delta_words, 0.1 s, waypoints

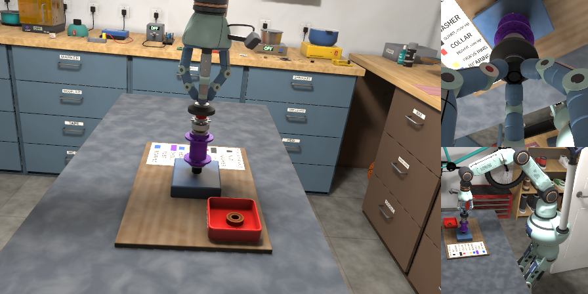R -15 204 717, -1 100 0, -84 -1 -54, 14, tips 0 -15 146, 13 8 146, -13 7 146. Base. Camera 1271, 4 40 92, 100 -9 0

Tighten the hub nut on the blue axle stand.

R up 2 cw 5 open 2t500498500i502501500m498502500 B500500500
